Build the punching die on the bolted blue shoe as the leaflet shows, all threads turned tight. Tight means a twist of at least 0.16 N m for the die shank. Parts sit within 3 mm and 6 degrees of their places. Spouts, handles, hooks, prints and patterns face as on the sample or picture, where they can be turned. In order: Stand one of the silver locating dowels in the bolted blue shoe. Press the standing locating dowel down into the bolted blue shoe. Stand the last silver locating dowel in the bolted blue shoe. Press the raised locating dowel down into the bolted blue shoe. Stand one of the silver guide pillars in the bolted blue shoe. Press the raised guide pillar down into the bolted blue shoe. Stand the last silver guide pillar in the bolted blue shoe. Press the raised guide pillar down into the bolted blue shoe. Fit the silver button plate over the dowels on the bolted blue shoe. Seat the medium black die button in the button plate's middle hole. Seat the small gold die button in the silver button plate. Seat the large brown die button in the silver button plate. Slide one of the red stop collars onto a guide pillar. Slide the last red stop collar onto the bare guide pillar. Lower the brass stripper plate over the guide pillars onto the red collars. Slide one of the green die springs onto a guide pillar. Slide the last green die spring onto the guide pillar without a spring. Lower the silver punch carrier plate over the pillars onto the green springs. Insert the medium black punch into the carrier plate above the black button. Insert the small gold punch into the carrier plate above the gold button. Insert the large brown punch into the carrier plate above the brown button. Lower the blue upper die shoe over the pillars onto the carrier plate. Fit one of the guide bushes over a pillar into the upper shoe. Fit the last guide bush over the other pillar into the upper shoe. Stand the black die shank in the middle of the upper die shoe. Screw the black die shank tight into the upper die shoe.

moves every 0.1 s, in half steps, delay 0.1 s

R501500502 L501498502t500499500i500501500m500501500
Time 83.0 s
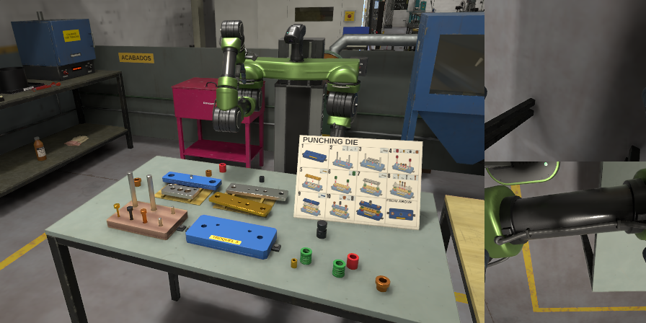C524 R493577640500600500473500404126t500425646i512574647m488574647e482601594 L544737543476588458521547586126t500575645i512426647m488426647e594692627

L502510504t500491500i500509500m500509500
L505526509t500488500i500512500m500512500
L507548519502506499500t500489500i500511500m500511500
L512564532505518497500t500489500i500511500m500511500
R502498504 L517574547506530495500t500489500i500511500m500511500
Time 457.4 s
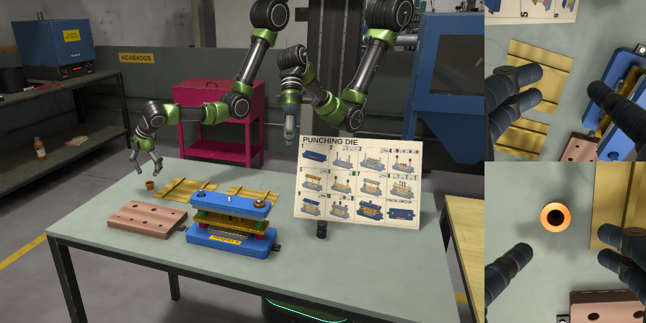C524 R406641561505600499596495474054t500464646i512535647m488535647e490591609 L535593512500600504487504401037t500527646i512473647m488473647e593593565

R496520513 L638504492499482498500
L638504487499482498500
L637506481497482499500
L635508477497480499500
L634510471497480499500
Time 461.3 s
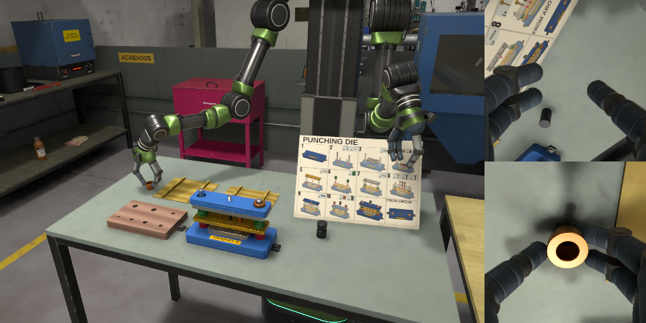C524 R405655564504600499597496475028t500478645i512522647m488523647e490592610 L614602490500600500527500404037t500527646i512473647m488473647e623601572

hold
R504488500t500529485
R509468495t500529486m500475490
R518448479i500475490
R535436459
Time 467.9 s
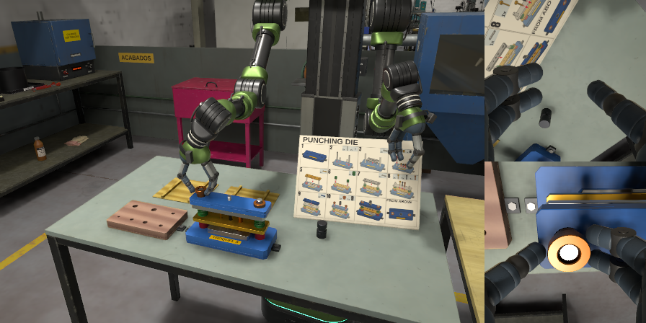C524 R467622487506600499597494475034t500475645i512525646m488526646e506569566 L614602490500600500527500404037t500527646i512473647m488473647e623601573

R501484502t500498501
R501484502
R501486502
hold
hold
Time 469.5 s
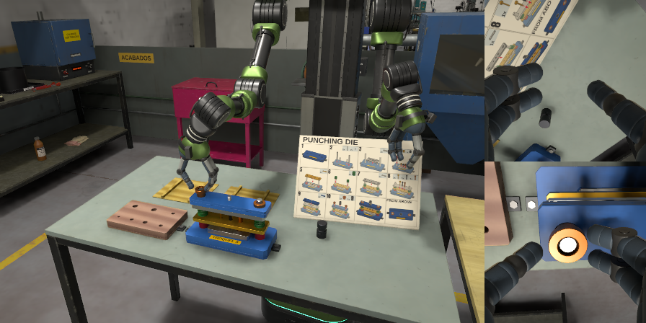C524 R467619487506600499597493475037t500472646i512526646m488526646e505569566 L614602490500600500527500404037t500527646i512473647m488473647e623601573

Rt500505500i500496500m500496500
Rt500505500i500496500m500496500
Rt500505500i500496500m500496500
Rt500501500i500496500m500496500
R502502504t500499499i500496500m500496500
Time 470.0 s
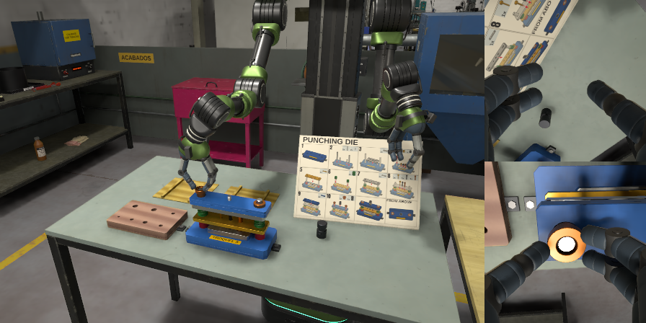C524 R467619487507600498596493474025t500479646i512520646m488521646e505569566 L614602490500600500527500404037t500527646i512473647m488473647e623601573

R502506504i500496500m500496500
R502512504i500499500m500496500
R501516506t500503500i500499500m500499500
R499522507t500509498i500496499m500496499
R499528507t500511497i500495498m500495498
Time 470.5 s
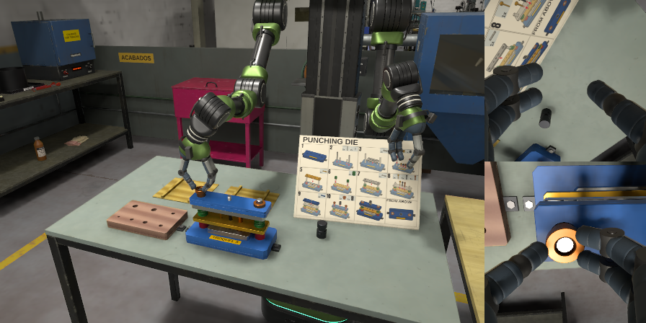C524 R467619487507600498596492474023t500477645i512517646m488517646e505569566 L615602490500600500527500404037t500527646i512473647m488473647e623601573

R500534509t500508498i500495499
R499538512
R500538509i500494499
R500538509i500495499m500495499
R500538509t500505499i500496500m500496500
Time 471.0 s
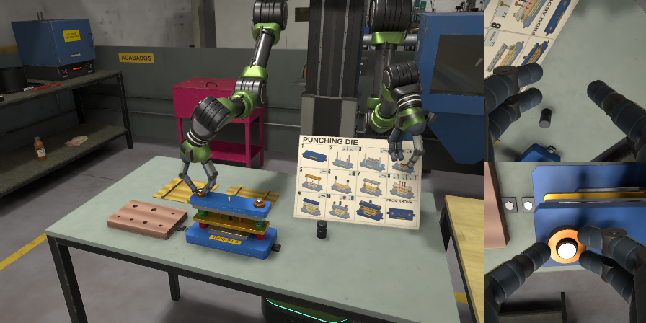C524 R467622487507600497596492474022t500479645i512518646m488518646e505569566 L615602490500600500527500404037t500527646i512473647m488473647e623601572

R500538509
R500540509
hold
hold
hold
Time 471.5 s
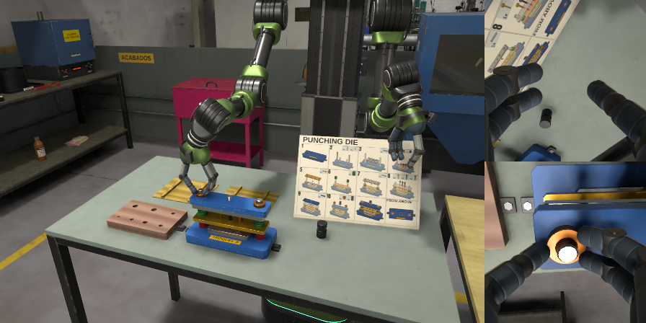C524 R467622487507600496596492474023t500478645i512518646m488518645e505569566 L615602490500600500527500404037t500527646i512473647m488473647e623601572

R501542511
R501544511
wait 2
R500532509t500504499i500497500m500497500
R501518506t500502500i500499500m500499500
R499504503t500499500i500501500m500501500
R501488502t500498500i500502500m500502500
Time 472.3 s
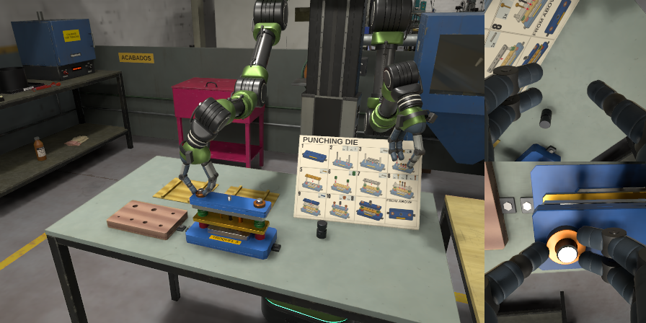C524 R467623487508600497596492474023t500478645i512518645m488518645e505569566 L615602490500600500527500404037t500527646i512473647m488473647e623601572

R505470502t500497500i500504501m500504501
R514452502501498502500t500496500i500505501m500505501
R546448501498494501500t500491500i500512501m500511501
R581456500498488501500i500511501m500510501
R613472500500482500500m500508501
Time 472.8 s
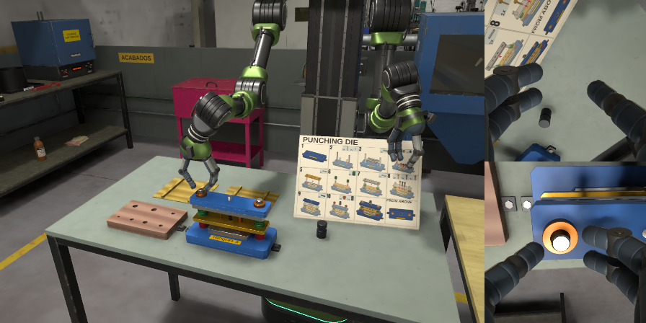C524 R469617486507600498597492475035t500472645i512524646m488524646e506570566 L614602490500600500527500404037t500527646i512473647m488473647e623601572

R629484496501478502500
R635494495501476502500t500499500i500502500m500503500
R638502496501474502500
R639506498500474500500m500501500
R637510499500474500500
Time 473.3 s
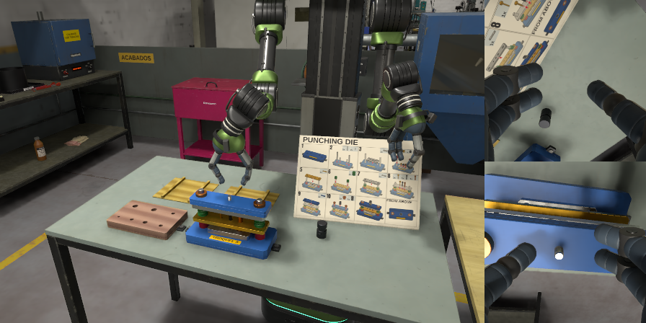C524 R495613485506600499599494490049t500467645i512532647m488532646e518574568 L614602490500600500527500404037t500527646i512473647m488473647e623601573

R637514499500474500500
R636518497500474500500
R636524497500476500500
R633530496500476500500
R631538497500476500500
